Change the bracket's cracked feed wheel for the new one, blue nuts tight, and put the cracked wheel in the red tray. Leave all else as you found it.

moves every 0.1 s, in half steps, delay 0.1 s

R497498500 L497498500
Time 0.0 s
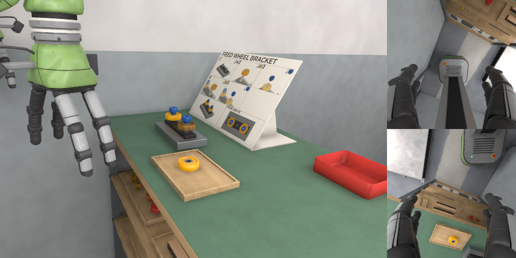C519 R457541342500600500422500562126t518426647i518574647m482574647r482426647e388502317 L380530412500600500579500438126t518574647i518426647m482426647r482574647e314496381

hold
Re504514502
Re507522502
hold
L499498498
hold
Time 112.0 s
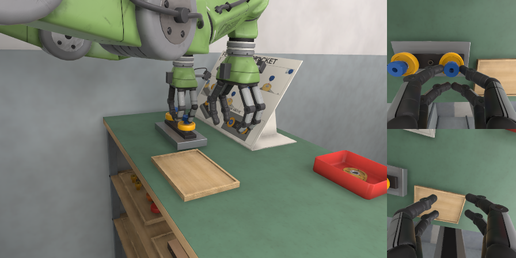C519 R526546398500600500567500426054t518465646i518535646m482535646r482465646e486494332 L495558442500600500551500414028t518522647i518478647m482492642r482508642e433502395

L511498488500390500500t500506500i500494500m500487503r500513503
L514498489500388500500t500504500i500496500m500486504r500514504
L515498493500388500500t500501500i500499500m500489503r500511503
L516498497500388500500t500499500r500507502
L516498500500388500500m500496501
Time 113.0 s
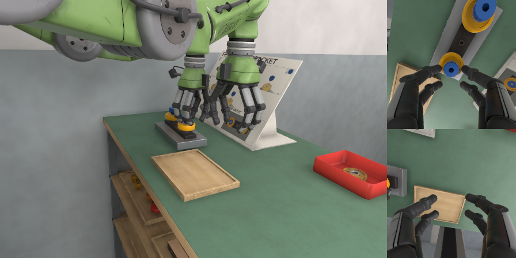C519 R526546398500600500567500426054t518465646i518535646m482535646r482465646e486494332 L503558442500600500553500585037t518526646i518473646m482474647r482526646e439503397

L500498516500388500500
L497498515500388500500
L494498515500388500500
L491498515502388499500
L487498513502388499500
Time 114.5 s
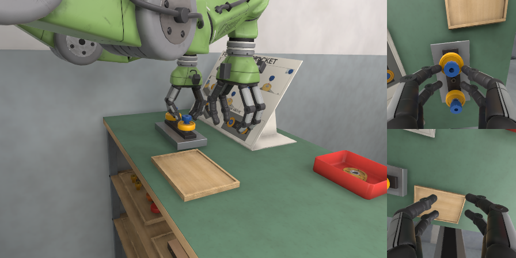C519 R526546398500600500567500426054t518465646i518535646m482535646r482465646e486494332 L497558448500600500406500467037t518526646i518473646m482474647r482526646e437505400

L493498498502478499500t500490500i500510500m500511500r500489500
Lt500492500i500508500m500508500r500492500
Lt500491497i500514495m500515495r500486495
L499498498500502500500t500476488i500534482m500532482r500468482
L499498498500510500500t500464477i500550464m500544466r500456467
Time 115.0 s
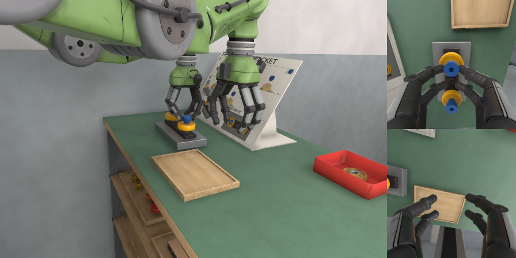C519 R526546398500600500567500426054t518465646i518535646m482535646r482465646e486494332 L496558448500600500409500458024t518519646i518479646m482488644r482512644e436506400

L503498500500532500500t500469482i500544471m500529479r500471480
L508496501500556500500t500471483i500543473m500526482r500474483
L513496500500582500500t500475487i500538478m500521487r500479488
L516496497500600500500t500471484i500543473m500526483r500474483
L516496495500608500500t500468480i500547468m500530478r500470478
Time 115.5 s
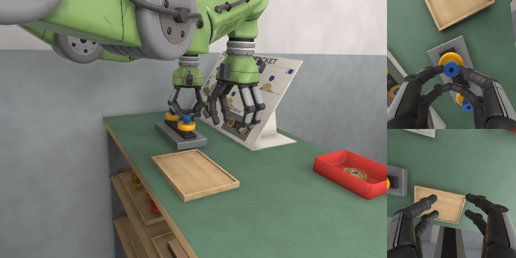C519 R526546398500600500567500426054t518465646i518535646m482535646r482465646e486494332 L498558449500600500400500505021t518518645i518480645m482495640r482505640e438504400

L515496490500612500500t500464477i500550463m500534473r500466474
L513496487500610500500
L510496484500610500500
L508496481500610500500
L504496479500610500500
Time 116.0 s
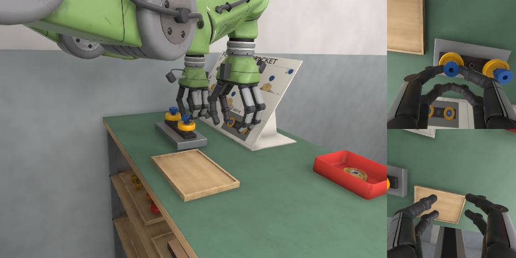C519 R526546398500600500567500426054t518465646i518535646m482535646r482465646e486494332 L503558446500600501453500588021t519518645i518481645m482495640r482505640e440502400

L501496479498610501500
L495496478498610501500
L491496479500610500500e495512491
L489496480500610500500
L485496481500610500500
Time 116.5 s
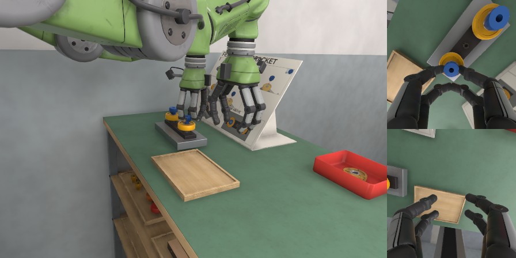C519 R526546398500600500567500426054t518465646i518535646m482535646r482465646e486494332 L503558442500600500550500586021t519518645i518481645m482495640r482505640e439503397

L483496485500610500500
L480496488500610500500
L478496492500610500500
L479496496500610500500
L478496502501608502500
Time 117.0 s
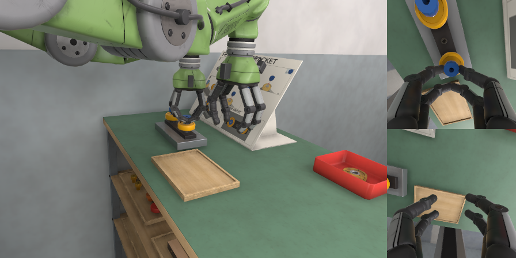C519 R526546398500600500567500426054t518465646i518535646m482535646r482465646e486495332 L499558439501600500600499502021t519518645i518481645m482495640r482505640e436505395

L481496502501594502500
L485496504500576500500
L489496506500558500500t499467480i500548466m500531476r500469477
L491496505500544500500m500532476
L493496503500536500500t499465478i501550463m500534474r500467474
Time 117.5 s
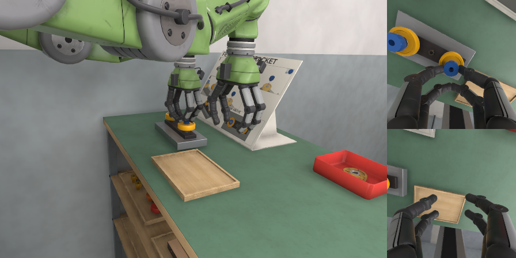C519 R526546397500600500567500426054t518465646i518535646m482535646r482465646e486495332 L495558440500600500576500435020t519517645i518481645m482495640r482505640e433504394

L493498503502532499500
L494498502502522499500i501550463
hold
L497496500
hold
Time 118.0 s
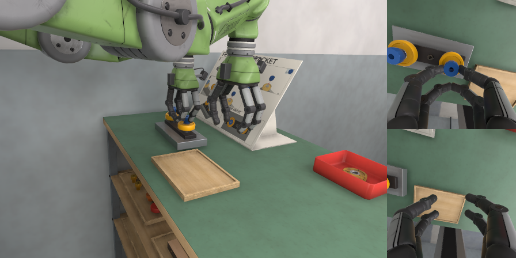C519 R526546397500600500567500426054t518465646i518535646m482535646r482465646e486495332 L495558441500600500563500422020t519517645i518481645m482495640r482505640e433504394

L497496500500502500500
L496496501500514500500
L495496504500526500500
L495496504500522500500
Li501550463
Li501550463
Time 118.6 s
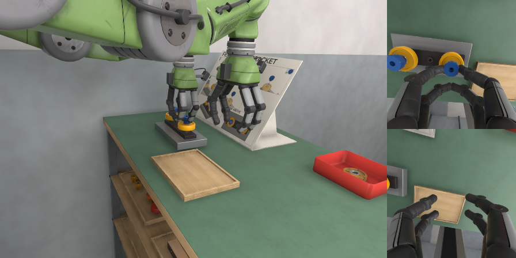C519 R526546398500600500567500426054t518465646i518535646m482535646r482465646e486495332 L494558441499600500553500415021t520518645i518481645m482495640r482505640e433503395

Li501550463
L497498500502504499500i502550463
L496498501502516499500i502550463
L494498502502528499500t498465478i502550463
L494498502499522498500i502550463
Li502550463
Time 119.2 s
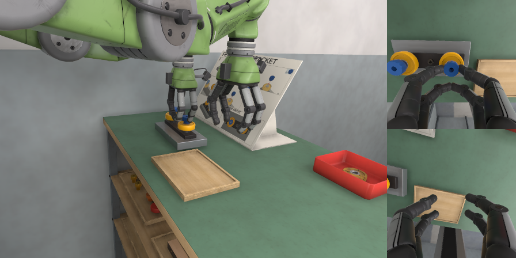C519 R526546398500600500567500426054t518465646i518535646m482535646r482465646e486495332 L494558442500600500543500410021t520518645i518481645m482495640r482505640e433503395

L497498500500504500500i502550463
Li502550463
L497498500500506500500i502550463
L497498503500520500500i502550463
L495498504500530500500i503550463
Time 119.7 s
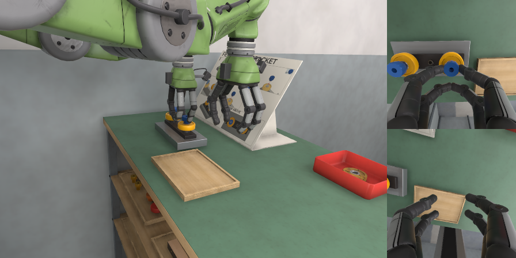C519 R526546397500600500567500426054t518465646i518535646m482535646r482465646e486495332 L494558442500600500541500409022t520518645i518481645m482495640r482505640e433503395

L497498503500524500500i503550463
L493498498
hold
hold
L493496498
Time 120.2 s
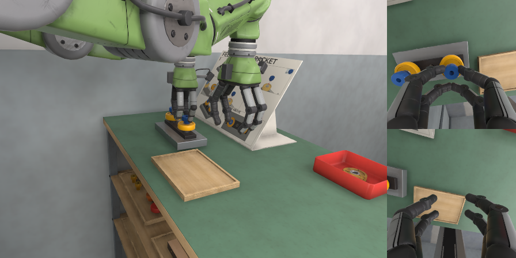C519 R527546398500600500567500426054t518465646i518535646m482535646r482465646e486495332 L495558443500600500529500404019t519517645i518482645m482495640r482505640e433502395

L493496498500500500500
Lt500465478i500547465
hold
Lt500469482i499542472m500530478r500471479
L488498494500498500500t499486495i500520492m500514493r500486493
L485498494t499501500i500500501m500499500r500501500
L484498493499498498500t499501500i500499500m500498500r500502500
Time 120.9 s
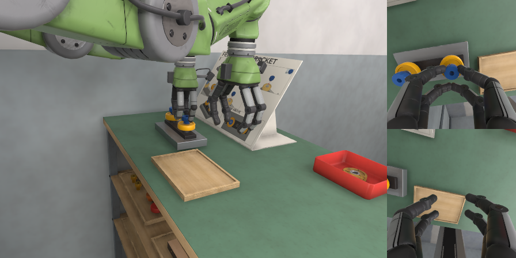C519 R527546398500600500567500426054t518465646i518535646m482535646r482465646e486495332 L495558443500600501529501404019t520517644i518483645m482495640r482505640e433501396

L485500494t499501499m500497499r500503499
Lt499501500i500500499m500498500r500502500
L494500499t500503500i500499499m500495501r500505501
L497490500t500511501i500491500m500482505r500518505
L499476498t500520501i500482500m500475505r500525505
